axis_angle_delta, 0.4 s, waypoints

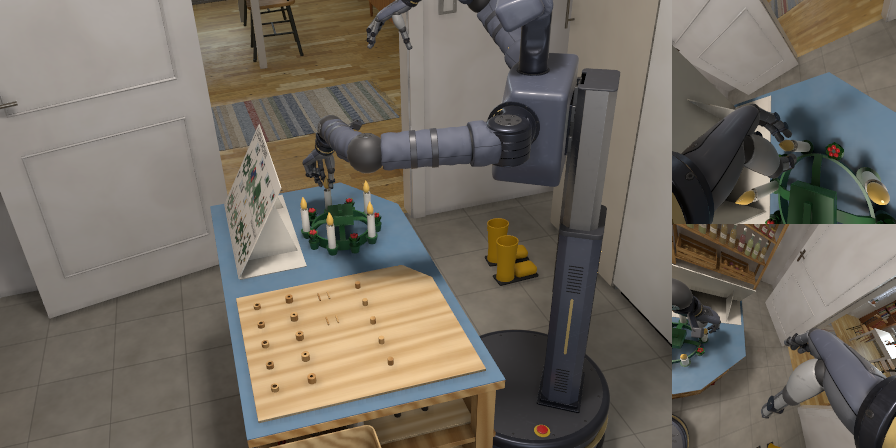R 481 -167 480, 0 0 -100, 100 0 0, 96, tips 15 -12 123, 21 106 124, 4 106 125, -13 107 122, -28 104 102. L 623 56 123, -14 8 -99, -84 51 17, 27, tips 15 -26 124, 24 -67 125, 6 -68 125, -10 -40 66, -21 -40 59. Base. Camera -154 1746 1161, 35 -77 -54, -93 -36 -8

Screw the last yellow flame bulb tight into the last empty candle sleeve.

right position: 0.0 0.1 0.0
left position: 0.0 0.0 0.1; rotation: 0.02 0.16 0.99 47.4; gripper: 2.6; thumb: 0.0 0.0 0.0; index: 0.0 0.0 0.0; middle: 0.0 0.0 0.0; ring: 0.0 0.0 0.0; little: 0.0 0.1 0.1
base: 0.0 0.0 0.0
